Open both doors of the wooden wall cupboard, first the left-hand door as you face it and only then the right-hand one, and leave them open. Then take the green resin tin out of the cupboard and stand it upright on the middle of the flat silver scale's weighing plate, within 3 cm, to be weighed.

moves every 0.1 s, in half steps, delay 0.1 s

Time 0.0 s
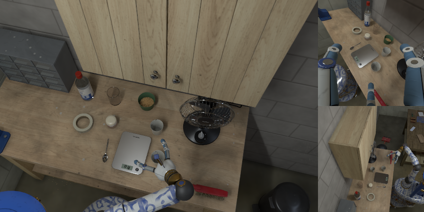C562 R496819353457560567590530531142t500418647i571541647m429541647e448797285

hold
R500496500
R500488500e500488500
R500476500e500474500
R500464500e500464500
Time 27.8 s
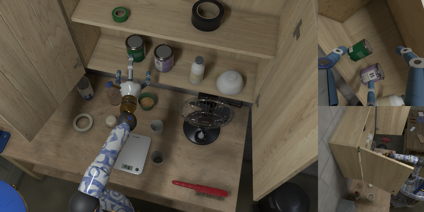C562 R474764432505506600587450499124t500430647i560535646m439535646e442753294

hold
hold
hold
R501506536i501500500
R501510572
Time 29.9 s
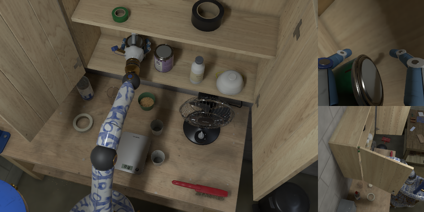C562 R476770480504507600587450500093t500443646i546527646m455526646e450770340

Rt500507500i489494500m510494500
R500498502t500509500i490494500m510494500
R500498502t500509500i490494500m510494500
R501500504t500512500i490494500m503498500
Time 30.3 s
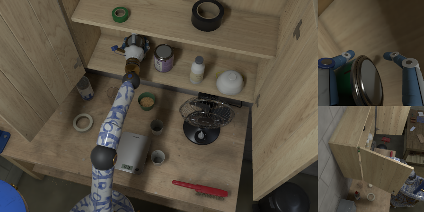C562 R476770481504507600587450500068t500451646i533519646m466520647e450770340

Rt500498500i490494500m498501500
R500498502t500501500i499499500m502498500
R502498502t500513498i488493494m519487494
R500500502t500528493i475485485m534480484
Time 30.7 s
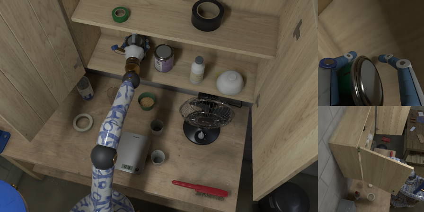C562 R476770481504507600587450500060t500453647i525514646m467520647e450771341

Rt500535488i467481477m540477476
R500498500i478488485m533476480
R500498500i481490487m527475484
Rt500527491i481490487
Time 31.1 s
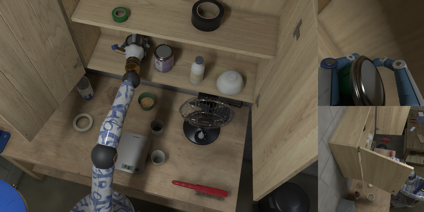C562 R476770482504507600587450500037t500462644i512506640m479519641e450771342

hold
Ri481490486m526474485
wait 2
R499498496i481490486m526473484
R499496494
hold
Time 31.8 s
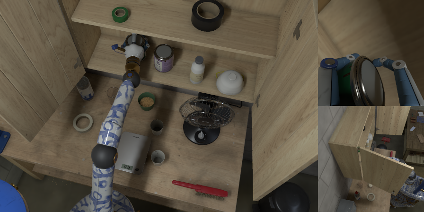C562 R476770482504507600587450500037t500462644i511506640m477518642e450771342

Rm525473485
hold
hold
R500480486498502500500
R499462474
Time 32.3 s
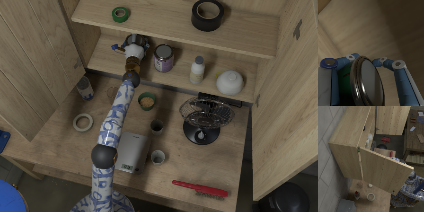C562 R476770482504507600587450500037t500462644i511506639m477517642e450771341

R495466450i481491486m525472485
R495482432
R496490424
R494496422
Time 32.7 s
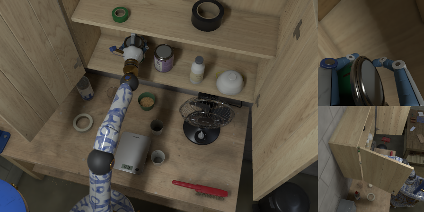C562 R475763471505507600587450499037t500461644i510506639m476517642e448763328

R493500414
R495500404
R493500398
R492502396
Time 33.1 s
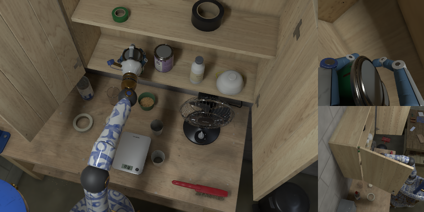C562 R475762451505506600587450498037t500461644i510506639m476516642e445756309

R492506396m525471485
R493512398498498498500
R488532409498490500500
R482558424498484500500
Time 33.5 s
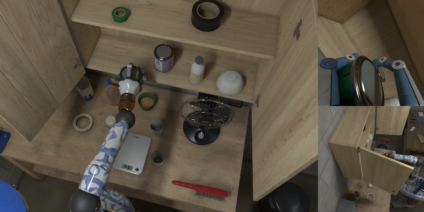C562 R473764429504506600586450499037t500461644i510506639m475516643e440753289

R481580444498482500500
R480592458500478500500
R481596466500478500500
R484598470500480500500
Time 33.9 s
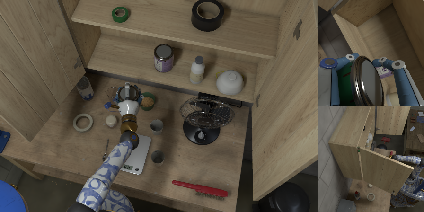C562 R468782417490505599586450511037t500461644i510506639m475516643e440753286

R484598472500482500500
R486600474498484500500
R487600476498484502500
R487602478500484502500
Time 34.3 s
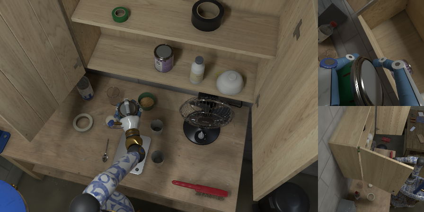C562 R465804411477504597584450522037t500461644i510506639m475516643e444754296

R489602479500486500500i482492486m525471485
R489602479500486500500
R489600477500486500500
R489600479500488500500e543540597
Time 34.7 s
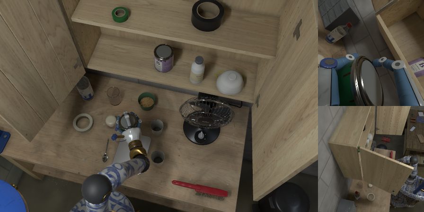C562 R462826406467502594582450530037t500461644i510506639m474515643e453758316

R490596483498490500500
R492594487498490500500
R497588490
R497582494
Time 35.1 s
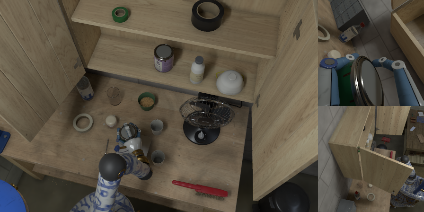C562 R460848402460501592579450535037t500461644i510506639m474515643e464771336

R497574496498498498500
R500564498
R500552498
R500538498
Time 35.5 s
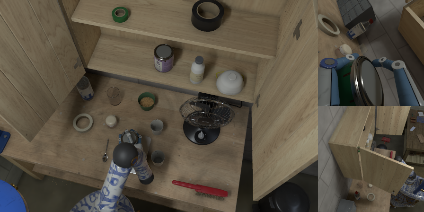C562 R459864402459501591579450536037t500461644i510506639m474515643e471784348

R500522498
R500508500
R500502500
hold
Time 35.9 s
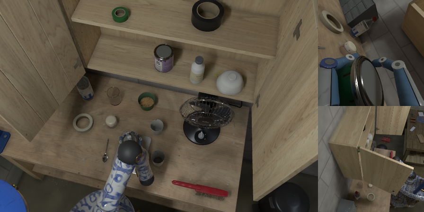C562 R459869402459502591579450536037t500461644i510506639m474515643e472787350

hold
Rt500529490i483492486m524471485
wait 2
R500496500
R500498502
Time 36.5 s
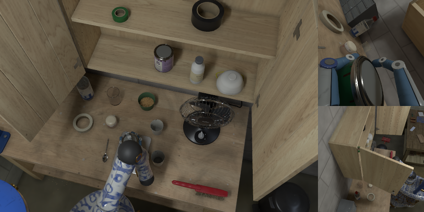C562 R459869402459502591579450536038t500461644i509506639m474515643e472787350

hold
hold
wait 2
R502502498
R501506496
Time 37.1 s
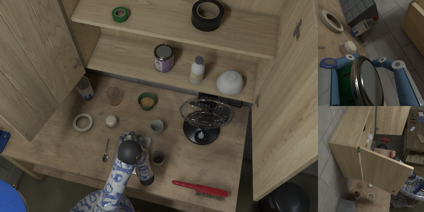C562 R459869402459502591579450536038t500461644i509506639m474515643e472788350

R501508496
R501508496i484491486
R501508496
R501508494
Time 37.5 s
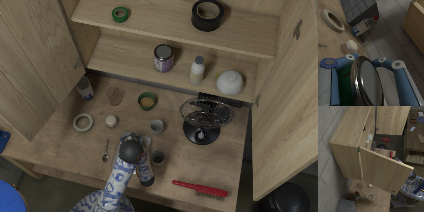C562 R460871401459502591579450536038t500461644i509506639m474515643e473790351

R501508494m525472486
R501508496
R502506498
R501508496e512504496
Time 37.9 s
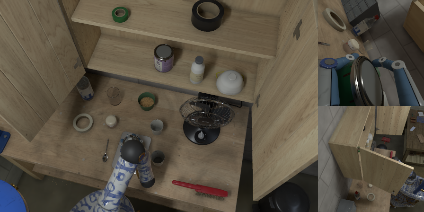C562 R460874401459502591579450536038t500461644i509506639m473515643e475792352

R499508496e517506494
R500508500e515506494
R500508500
R500496498
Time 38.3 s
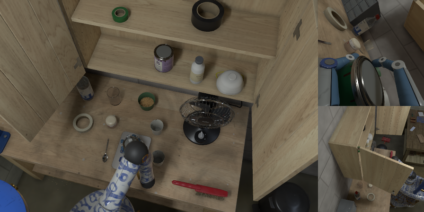C562 R460875400459502591578450536038t500461644i510506639m474516643e478794352

R502496500
hold
hold
hold
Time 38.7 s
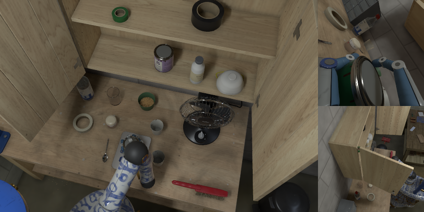C562 R460875400459502591578450537038t500461644i510506639m474515643e478793351

Ri485491487
Rt500524493i488493490m523478489
R500500498t500509498i495497496m509491497
Rt500499500i500501500m500500501
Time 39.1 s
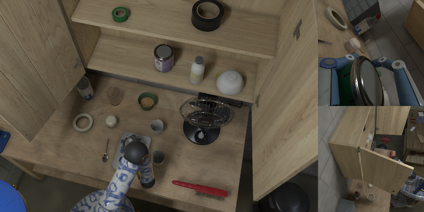C562 R460875400459502591579450536039t500460644i510506639m474516643e478793351

R501498496i501501500m499499500
R501500496t500501500i501501500m499499500
R501500496t500501500i502501500m499499500
R502500498t500497500i506504501m496501500
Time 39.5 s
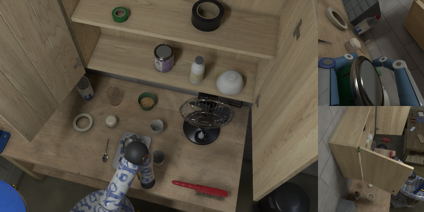C562 R460875400459502591579450537045t500457644i512507639m471518644e478793351

R502500498t500488501i520512505m488505501
R501500496t500480502i530518507m480509502
R505486491t500477501i531518505m479511501
R506470485t500482501i527515502m483510501
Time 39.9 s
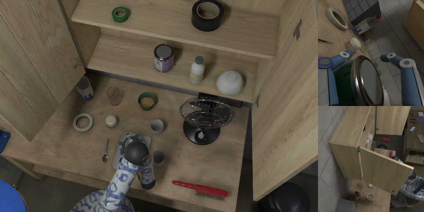C562 R461874399459503591579450537093t500437646i539523647m453527646e478792350

R508462481t500488501i521512500m486509500
R508460483500498500500t500493500
R511450478502494500500t500498500
R514438470502492500500t500502500i503502500
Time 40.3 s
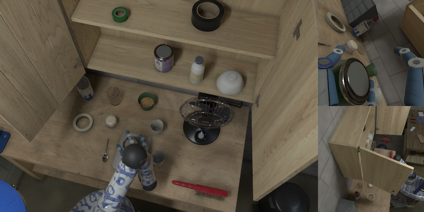C562 R463865394457503590578450538127t500425647i559534647m439535647e476783343

R518430465500490502500t500504500
R518426465500488502500t500504500e475444445
R520424465502486500500
R518428465502488500500
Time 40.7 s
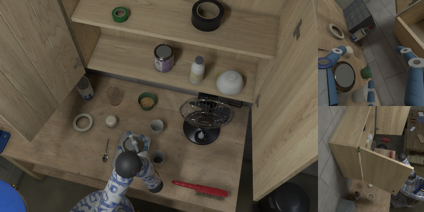C562 R467849386450503587575450545125t500429647i561536647m439535646e471770330

R511454476500492500500
R503484494
R500498502
hold
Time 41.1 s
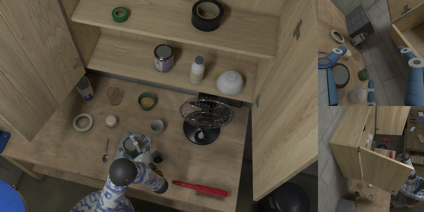C562 R468843383447503585573451547125t500430647i561536647m439535646e469766325

hold
hold
hold
hold
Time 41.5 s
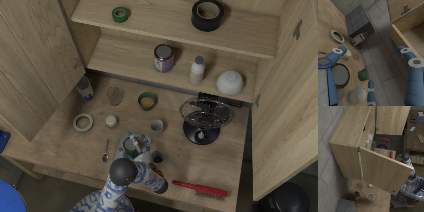C562 R468843383447503585573450547125t500430647i561536647m439535646e469766325

hold
hold
hold
hold
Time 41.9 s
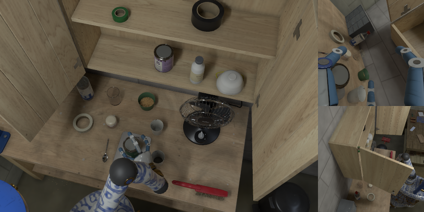C562 R468843383447503585573450547125t500430647i561536647m439535646e469766325

hold
hold
hold
hold
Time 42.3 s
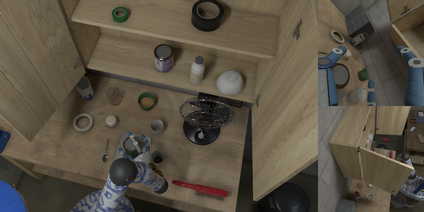C562 R468843383447503585573450547125t500430647i561536647m439535646e469766325

done
